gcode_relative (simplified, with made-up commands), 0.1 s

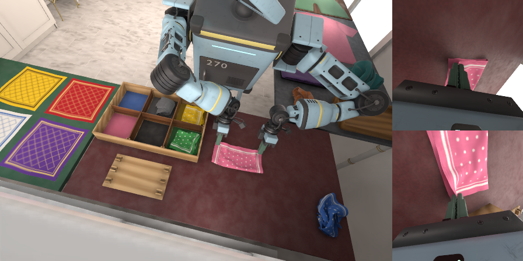R 362 43 25, 43 2 -90, 90 2 43, 2. L 357 254 25, 42 0 -91, 91 4 42, 2. Base. Camera 785 -43 793, -51 -4 -86, -22 97 9

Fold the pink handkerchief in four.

T1 G91 G1 X0.0 Y0.0 Z0.0 A0.0 B0.0 C0.0 S0.0
T2 G91 G1 X0.0 Y0.0 Z0.0 A0.0 B0.0 C0.0 S2.8
